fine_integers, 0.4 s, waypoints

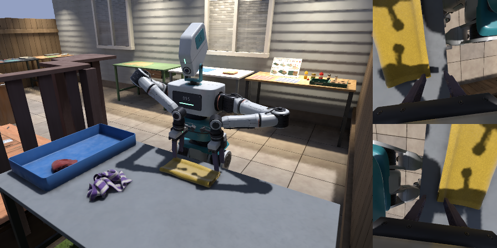R 274 23 54, -11 -14 -98, 99 3 -11, 58. L 266 287 54, -17 4 -98, -99 -4 17, 58. Base. Camera 1315 779 739, -77 -52 -37, -55 83 -1
27425,2304,5411,21656,22379,-2735,5750,26647,28716,5409,21892,-21135,-2266,5843,0,0,0

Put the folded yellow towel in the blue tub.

27794,2354,8075,21667,22383,-2560,5750,27041,28671,8133,21926,-21165,-2175,5843,-3,-12,-4
